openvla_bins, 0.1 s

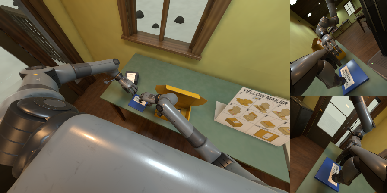R -4 47 706, -23 36 90, -84 -54 1, 36, tips 17 20 124, 26 73 125, 6 73 124, -15 73 121. L -110 -28 751, 23 59 77, -83 -28 47, 36, tips 16 -21 124, 26 -72 125, 6 -73 124, -15 -73 121. Base. Head 21 60. Camera 753, 0 -50 -87

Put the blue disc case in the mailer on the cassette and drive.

128 128 128 128 128 128 95 128 128 128 128 128 128 128 128 128 128 128 128 128 128 128 128 128 128 95 128 128 128 128 128 128 128 128 128 128 128 128 128 128 128 128 128
